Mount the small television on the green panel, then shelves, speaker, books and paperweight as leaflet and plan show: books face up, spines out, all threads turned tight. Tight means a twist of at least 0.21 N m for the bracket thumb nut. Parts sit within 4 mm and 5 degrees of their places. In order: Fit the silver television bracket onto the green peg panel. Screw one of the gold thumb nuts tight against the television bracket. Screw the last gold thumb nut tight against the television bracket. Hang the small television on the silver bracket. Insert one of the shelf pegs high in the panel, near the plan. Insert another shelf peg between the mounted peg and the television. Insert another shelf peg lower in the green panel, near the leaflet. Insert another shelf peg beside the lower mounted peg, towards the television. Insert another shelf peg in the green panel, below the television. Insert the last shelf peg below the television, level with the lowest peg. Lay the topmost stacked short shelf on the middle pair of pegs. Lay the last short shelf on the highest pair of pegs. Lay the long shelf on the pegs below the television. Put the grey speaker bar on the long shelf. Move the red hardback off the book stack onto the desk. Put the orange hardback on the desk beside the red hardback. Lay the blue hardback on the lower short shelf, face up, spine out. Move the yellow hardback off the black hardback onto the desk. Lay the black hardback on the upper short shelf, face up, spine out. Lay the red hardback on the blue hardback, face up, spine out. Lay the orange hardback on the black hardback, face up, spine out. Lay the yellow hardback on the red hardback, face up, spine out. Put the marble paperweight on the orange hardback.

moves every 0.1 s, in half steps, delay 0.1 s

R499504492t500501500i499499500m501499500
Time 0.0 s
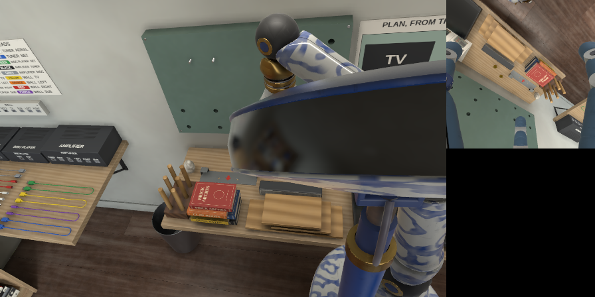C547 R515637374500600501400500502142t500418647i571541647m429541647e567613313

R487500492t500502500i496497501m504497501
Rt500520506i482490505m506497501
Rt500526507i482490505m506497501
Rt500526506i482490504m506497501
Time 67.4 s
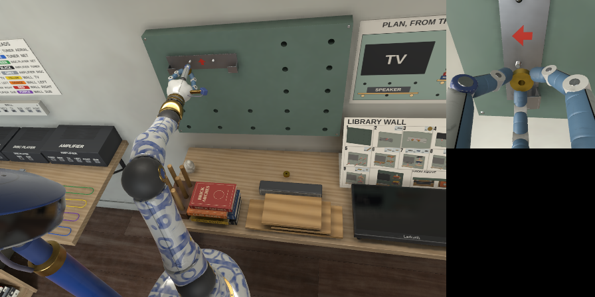C547 R440661493516496599451587512023t500481646i518511646m484509646e435636355

hold
hold
R503496514500502500500
R505490528498504501500
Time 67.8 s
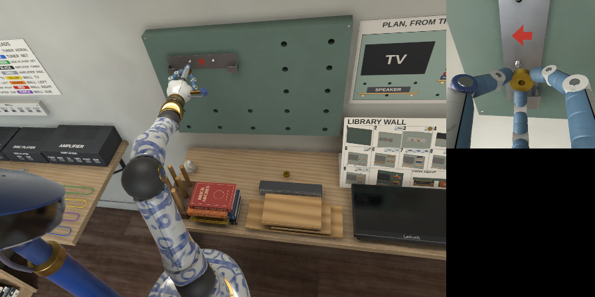C547 R440661494516495599452587512023t500481646i518511646m484509646e435636355

R506490532
R506490523498502501500e485510518
R502494512
R499498503
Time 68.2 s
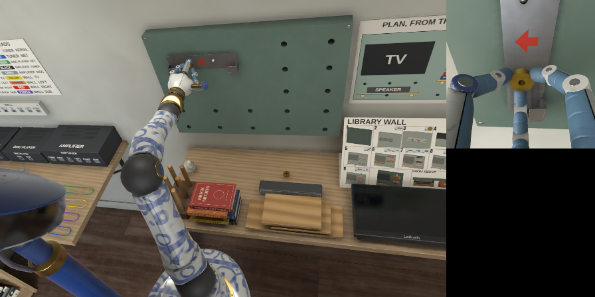C547 R441659500518497598452587512023t500481646i518511646m484509646e432638360

hold
hold
hold
R501500504i485491492m515493492
R503498509
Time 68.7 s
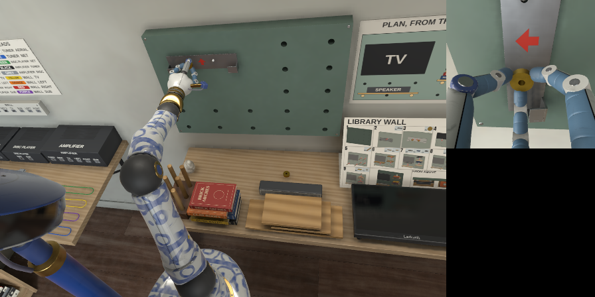C547 R441659500518497598451587512023t500481646i518511646m484509646e432638360

R502498512
R502498512
R500500500i484492492m513492493
hold
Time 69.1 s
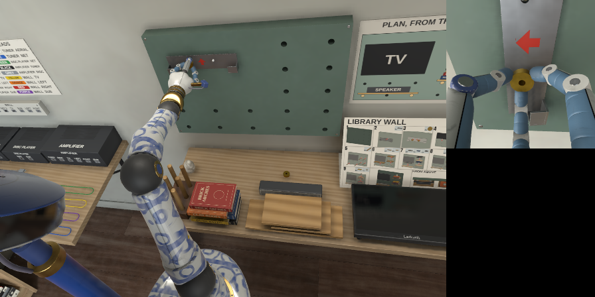C547 R441659501518497598451587512023t500481646i519510646m485510645e431639361

hold
hold
hold
hold
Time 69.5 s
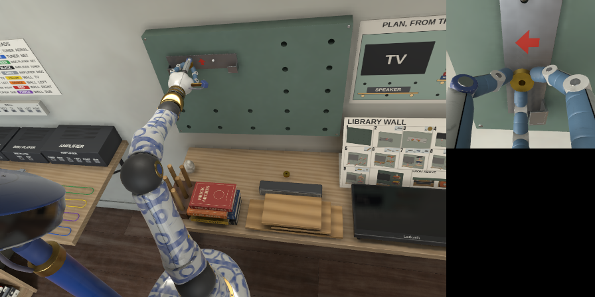C547 R441659501518497598451587512023t500481646i518511646m484509646e432639361

hold
hold
hold
R501500502
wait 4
R500500500
R498500501
R498500501
R499498496
R501496496
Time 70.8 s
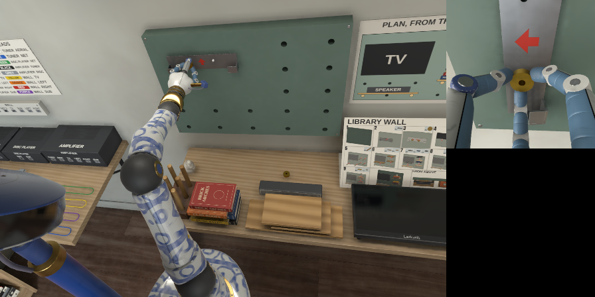C547 R441659501518497598452587512023t500481646i518511646m484509646e431639361

R502496499
hold
R501500502
R501498502
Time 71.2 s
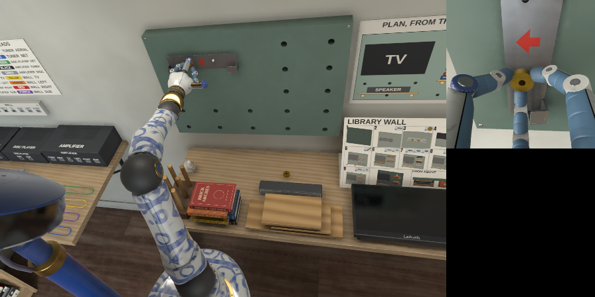C547 R441659501518497598452587512023t500481646i518511646m484509646e432639361

hold
R501500502
hold
R501498504
hold
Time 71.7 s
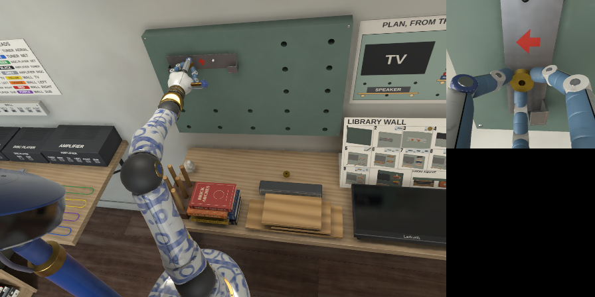C547 R441659501518497598451587512023t500481646i518511646m484509646e431639361

R503498503
R503500503
hold
hold
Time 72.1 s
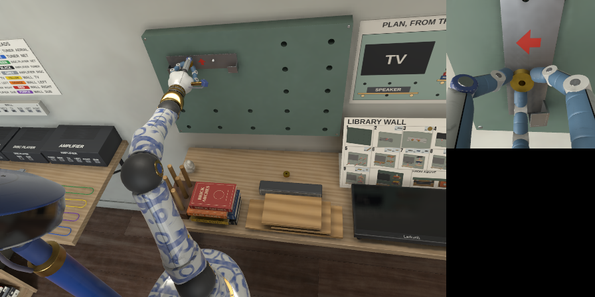C547 R441659502518497598451587512023t500481646i518511646m484510646e431639362

R501498502
R501498504
R501500504
hold
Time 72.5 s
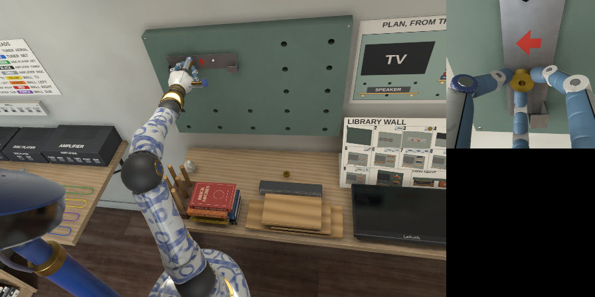C547 R441659503518497598451587512023t500481646i518511646m484509646e431639362

R501498502498500501500
R501498504
hold
R503500501i484490491m514493494
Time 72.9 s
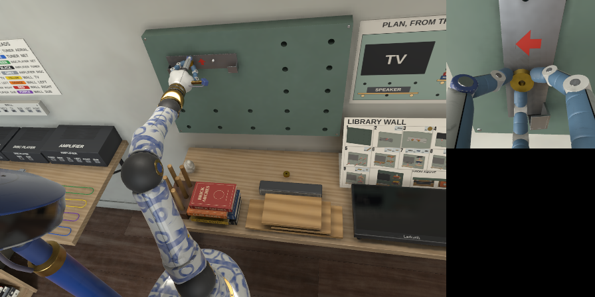C547 R441659503518498598451587511023t500481646i518511646m484509646e431640363

R503500501
R501500504
hold
R503498501
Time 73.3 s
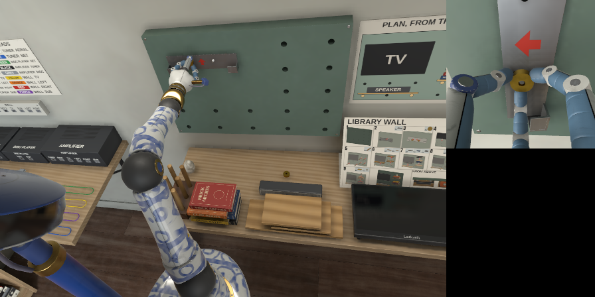C547 R441659504518498598451587511023t500481646i518511646m483510647e431640363

R503498503
R501498504
R501500504
hold
R501500504500498500500m515492492
hold
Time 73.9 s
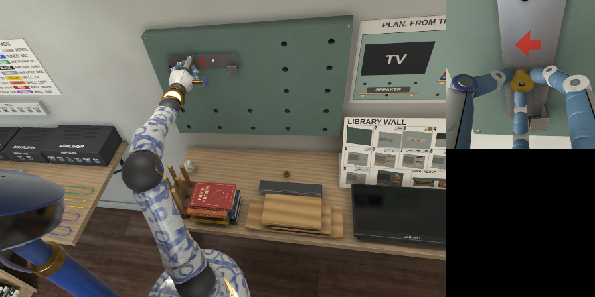C547 R441659504518498598451587511023t500481646i518511646m484510646e431640363

hold
hold
R501500502
hold
R501500502
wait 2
R501500502505500522500t500511495i483490490m517492491
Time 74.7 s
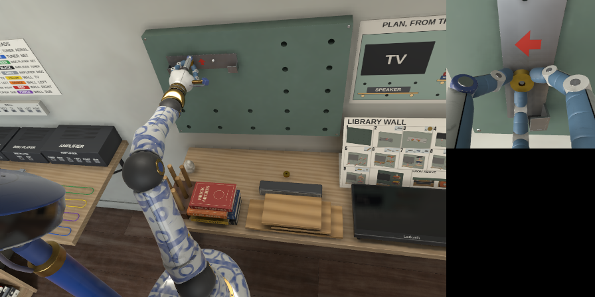C547 R441659504517498599451587511023t500481646i518511646m484510646e432640363

R501500502509500547500t500513494i481489489m518491490
R503500501516500575500m518490490
R503500501521500596500m518489490
R503500501522500604500i479491489
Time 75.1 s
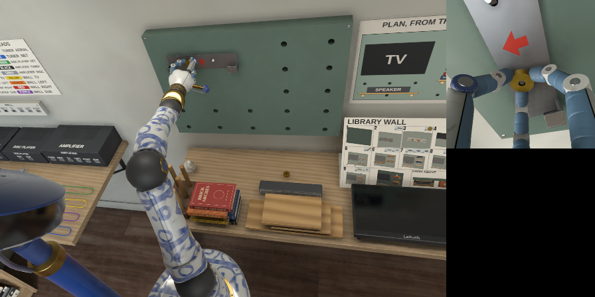C547 R442659504518496598420558517023t500481646i519510646m485511646e434640364

R503500501523500606500m517488490
R503500501523500606500e508502506
R503500501522500604500
R503500501524500604500
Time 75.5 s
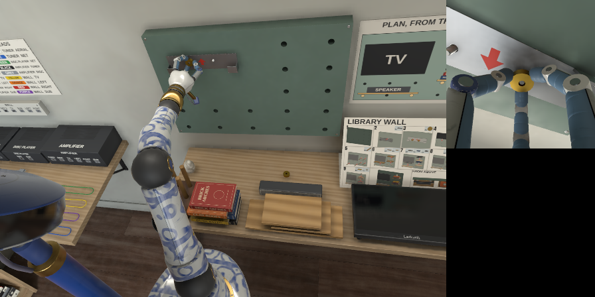C547 R442659504522495597404481520023t500481646i518510646m484510646e437640365

R503500501525500606500
R503500501523500606500
R503502501522500604500
R503502501522500604500i479492489
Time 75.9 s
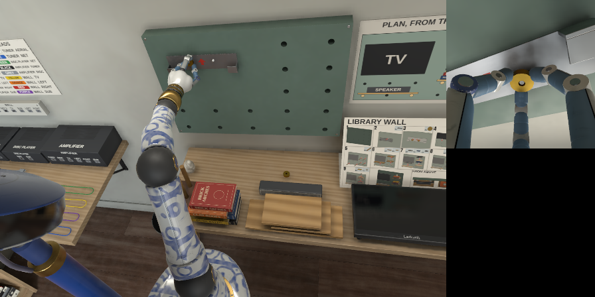C547 R442660504525497597448415511023t500481646i518510646m484510646e440640366

R503502501523500606500
R501502502523500606500
R501502502522500604500e506500500
R501502502522500604500
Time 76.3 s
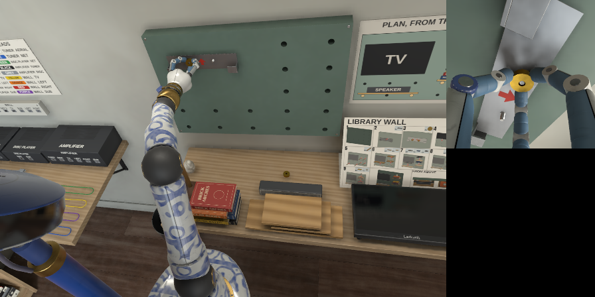C547 R442660504526501597524403495023t500481646i518511646m484510646e443640366

R501504502521500601500
R499506503515500577500e541504510
R497508503511500553500e574514520
R497506503509500541500e594524528
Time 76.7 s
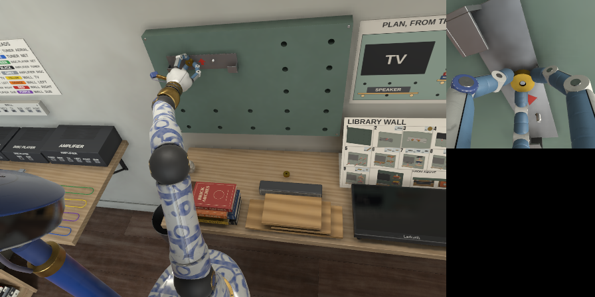C547 R442660504525504597577439483023t500482646i518512646m484510646e447640367

R495504504508498537500e600536534
R494504502508498537500t501510495m518487489e597548539
R492502503511498545500e603572550
R492500503514498554500e609604567
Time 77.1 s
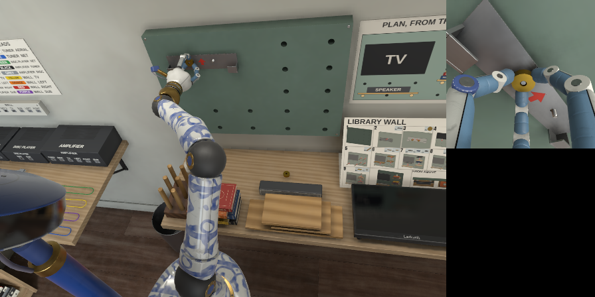C547 R442660504524505597592466479023t500483645i518513646m484511646e467647373

R496498501511498545500e580594556
hold
R496500501503498503500
Ri480488489m519489490
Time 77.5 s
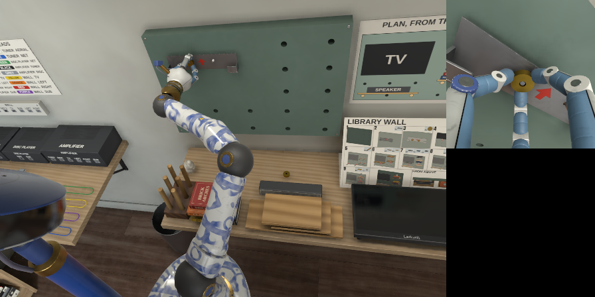C547 R442660504522506597597492478023t500482645i517513646m483510646e483663383

R494502500t500510496i482489490m519490490
Rt500505498i491494496m509495496
Rt500500499i500501500m501500500
Rt500499500i501501500m499500500
Rt500498500i501501500m499500500
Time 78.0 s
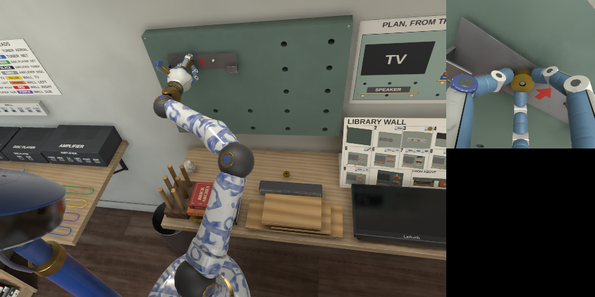C547 R442660504522505597597492479025t500481646i518513646m483510647e483663383

Rt500498500i501500499m498500499
Rt500496500i502500499m497501499
Rt500493501i506501500m493504500
Rt500493501i508501500m494504500
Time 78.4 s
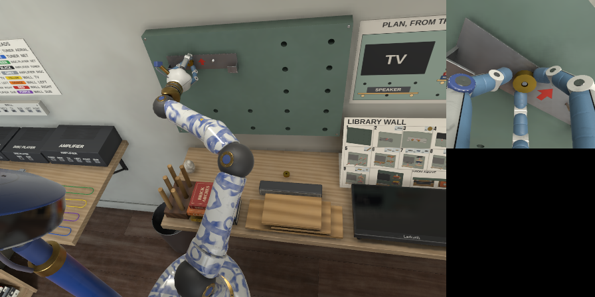C547 R441660504522505598597491479030t500479645i520515646m480511646e483663383

Ri506500501
Rt500497500i503500501m499501500
R500500500497500486500
R500500500492500465500t500499500
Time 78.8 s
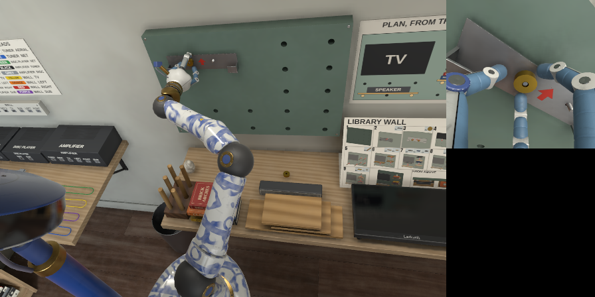C547 R441660504521505598597491479043t500472646i527515646m475515647e483663383

R500500500486498437500i500499500
R503500501481496410500i499499500e476464478
R502498499478494396500i498499500
R500500500477496394500
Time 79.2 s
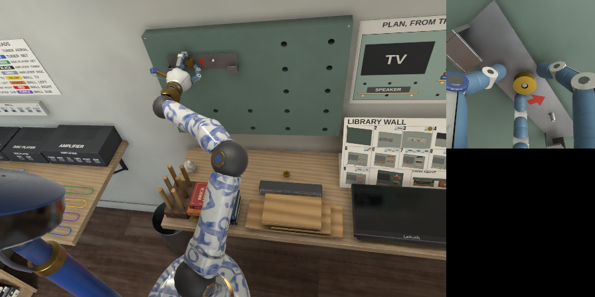C547 R441660505522504597584448483043t500471646i527515647m475515647e479658380

R500500500477496394500
R500502500475496394500e465470478
R500502500475498394500i497494499
R498504501475498392500i496492498
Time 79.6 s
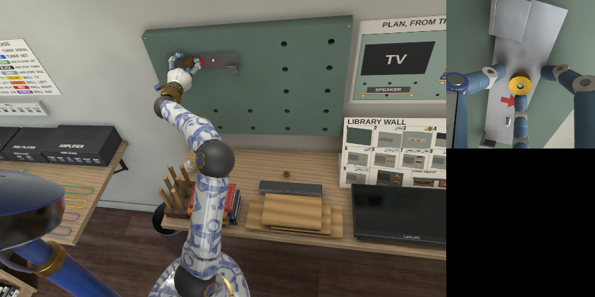C547 R442660504521503598519402498046t500471646i526523648m475515647e471650375

R497506503475496392500i498487498
R497510503475496392500i501482498
R499510503474498391500
R499498498477498392500i503496500e473488490
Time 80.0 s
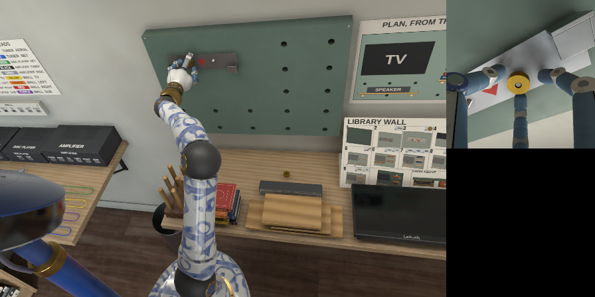C547 R441660505521502598443419514041t500471646i522517646m475514647e464645371

R500498500477498392500i503500501
R503500501477498392500i502502501
R500500500477498394500i501502501
R499500498477498394500
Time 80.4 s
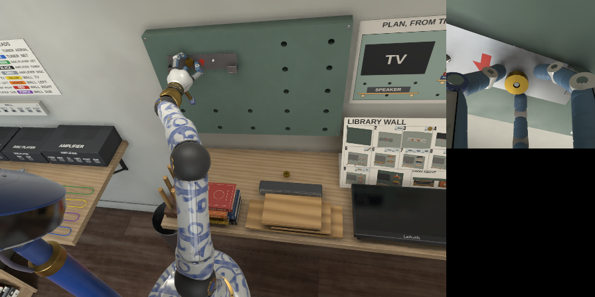C547 R441660505521502598403490521041t500471646i525513646m475515647e458643369

R500500500477500392500
R500498500477500394500
R500498500477498394500
R500498500479498391500
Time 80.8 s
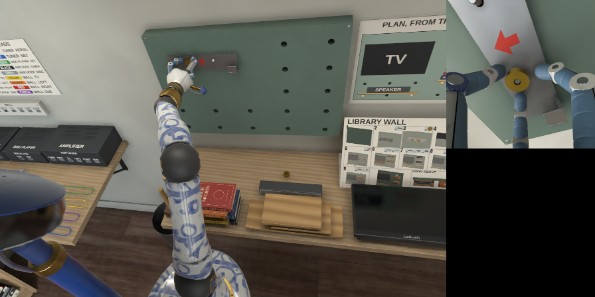C547 R441660505521502598426566515042t500471646i525515646m475515647e452641368

R500500500479498391500e489496497
R500502500479500393500
R500502500477500394500
R500500500477500394500
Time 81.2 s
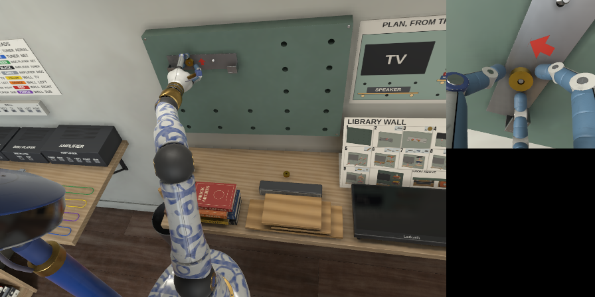C547 R441660505521500598498600500042t500471646i525515646m475514647e449640367

R500498500479500391500
R500498500479500391500
R500498500481500405500
R501500497484500421500
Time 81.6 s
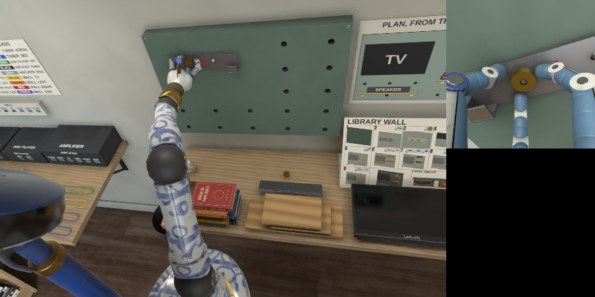C547 R441660505521500598571569485042t500471646i525515646m475514647e445640366

R500500500489500449500
R500500500
R500500500499500496500
hold
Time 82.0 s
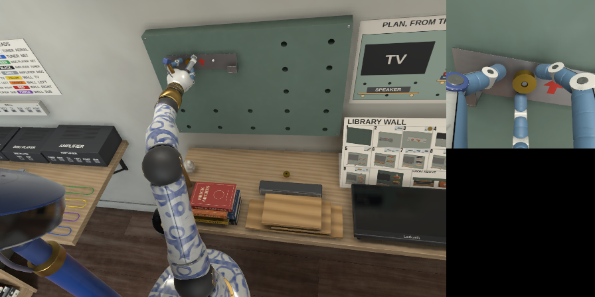C547 R441660505521499598592534481042t500471646i525515646m475514647e443640366

hold
Rt500504500i496498500m504497500
hold
Rt500504500i496498500m504497500
Rt500504500i496497500m505498500
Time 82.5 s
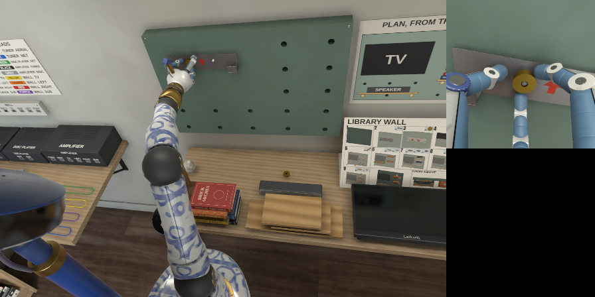C547 R441660505521499598592534481036t500474646i523513647m478513647e443640366

Rt500504500i501500500m505498500
Rt500504500i501500500m505498500
Rt500504501m505497500
R500500500t500504501m500500499
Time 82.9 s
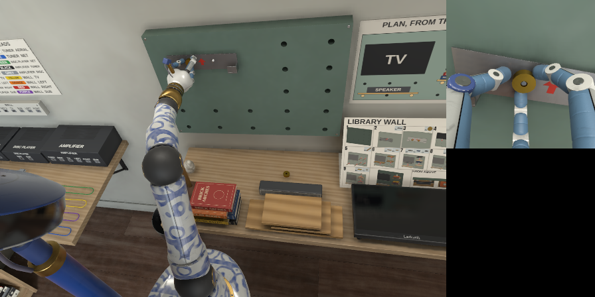C547 R441660505521499598592534481030t500479646i523513647m482511647e443640366

Rt500505500m499500499
Rt500506499
Rt500506500
Rt500504498i494497498m505497498
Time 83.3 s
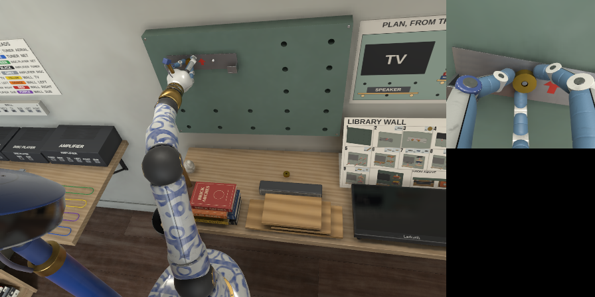C547 R441660505521499598592534481027t500484647i523513647m482511646e443640366

Rt500509495i486492494m512493494
Rt500514492i479488490m519489490
R504500499503500514500t500514492i480488490
R506498498508500535500m517492491
R506498498513500565500t500513493i483490491m514494493
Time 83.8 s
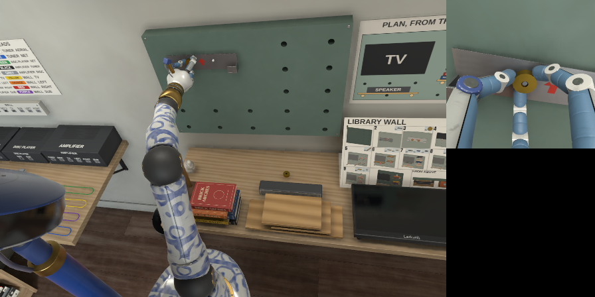C547 R441660505521500598591538481022t500485646i521512646m484508645e443640366

R506498498519500590500t500515492i481491490m516493491
R506500498522500604500m515492492
R506500498523500608500
R506502498521500609500i480492491
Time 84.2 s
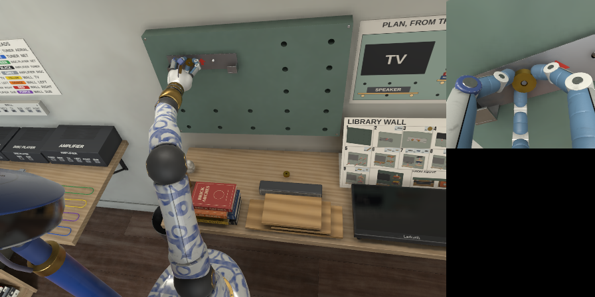C547 R441659505520499598552585490022t500484646i522510646m485508645e446640366

R504504499521500609500e527504504
R504504499521500609500
R504506499521500609500
R502508499522500611500
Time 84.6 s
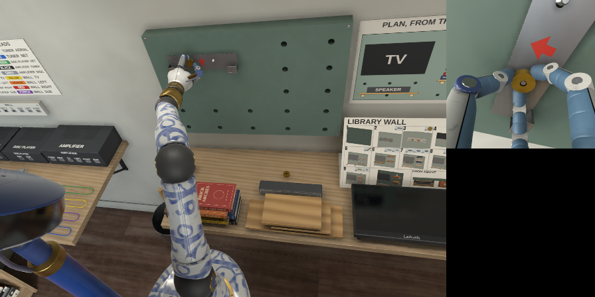C547 R442659505521499598475597506022t500484646i521510646m484507645e451641367

R500508500522500611500
R497508499521498609500i483492492m517495492
R497508499521498609500
R496508499521498609500
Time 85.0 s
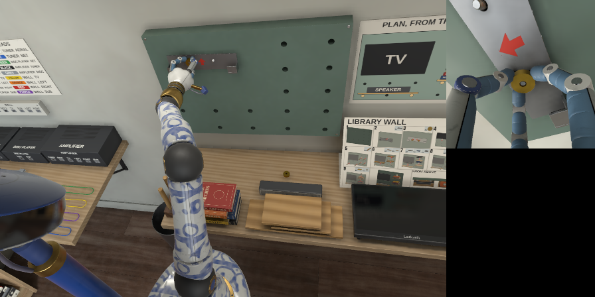C547 R442659505521499598413546519022t500484647i520510646m484507645e455642368

R494506500521498609500
R494506500521498609500e534514512
R492506501521498609500
R490504501523498608500
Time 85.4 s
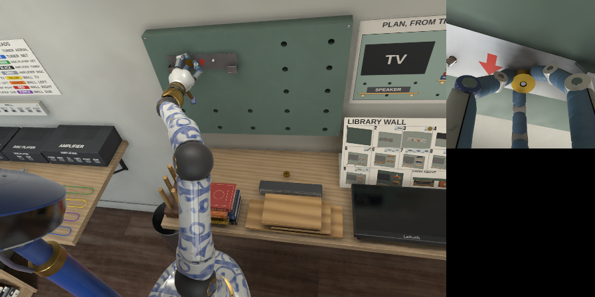C547 R443659505522499598408465520022t500484646i520511646m484507646e461644370

R490502501524498610500
R490500501524496610500i483490491m518494491
R490500501523496608500
R490498501523498608500e544532523
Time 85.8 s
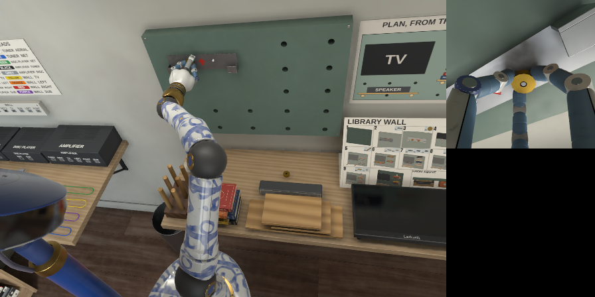C547 R443660505522500598464407508022t500484646i520510646m484507646e468648373

R487496500523498608500e545538527
R489494499525498608500
R489494499526498609500
R491492499526498609500
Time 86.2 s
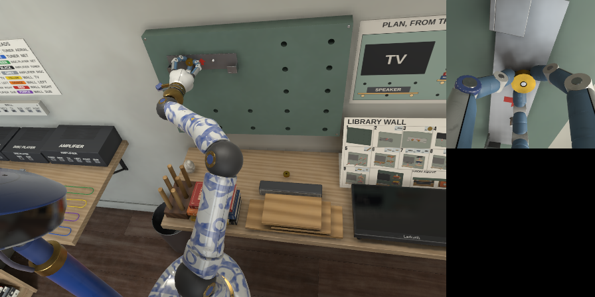C547 R443661505521501598542410491022t500484646i521510646m484508646e478655378

R491492499525498608500
R493492498523498596500
R495492497520498580500
R497492499513500553500
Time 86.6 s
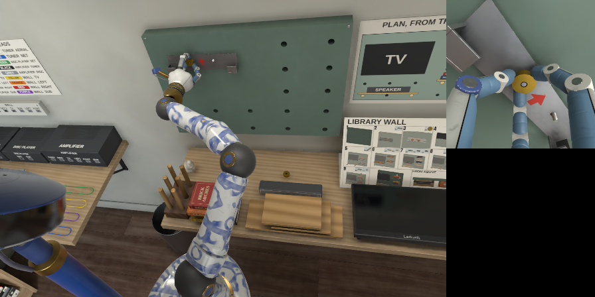C547 R442661505521501598592467481022t500485646i520511646m484508646e485666384

R497492497507500521500
hold
hold
R499498498500500500500i484488491
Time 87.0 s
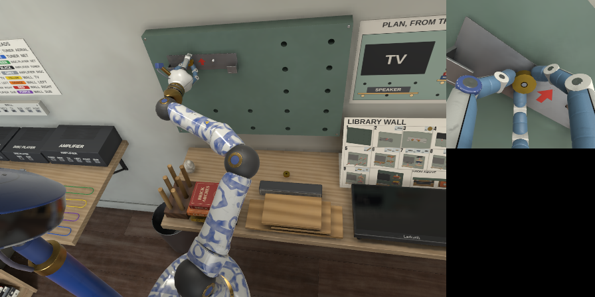C547 R442661505521500598597491479022t500485646i520512646m484508646e486670386

hold
hold
hold
R499498498
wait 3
Rt500513493i485489492m517494491
Rt500506497i493495497m508497497
Rt500499500i500500501m500500501
Rt500499500i501500500m499500500
Rt500498500i501501500m499501500
Rt500498500i502501499m499501499
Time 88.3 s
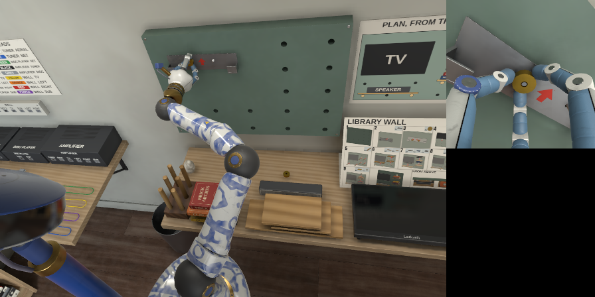C547 R442661505521500598597491479026t500483646i522512647m482509647e486670386

Rt500496500i503502500m498502500
Rt500490500i506504500m493505500
Rt500490500i504503500m493506500
Ri502501500m495503500
